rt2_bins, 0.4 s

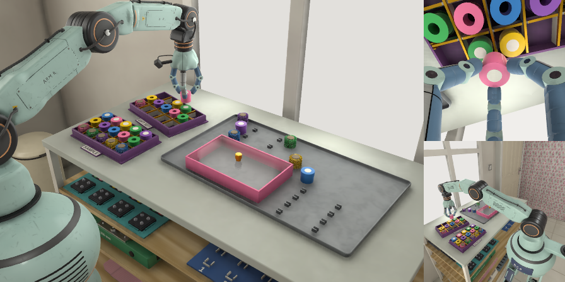R 42 -695 85, 1 0 -100, 59 -81 1, 33, tips 0 -24 147, 21 12 146, -21 12 146. Base. Camera -952 306 737, 57 -64 -52, -76 -65 -2

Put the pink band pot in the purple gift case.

0 128 128 128 128 128 128 224 128 128 128 128 128 128 128 128 128 186 129 128
